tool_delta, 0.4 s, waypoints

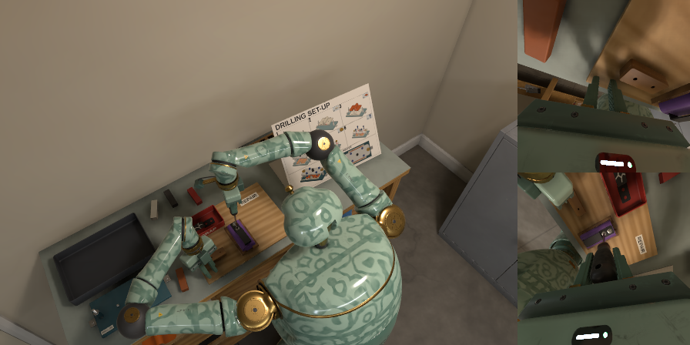R -155 1073 690, -1 100 -2, -33 1 94, 33. L -240 1245 538, 30 91 -28, 67 0 74, 18. Base. Camera 1269, -5 79 61, 100 6 0

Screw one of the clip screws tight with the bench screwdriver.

R500500498500500499467 L501500503500500500501
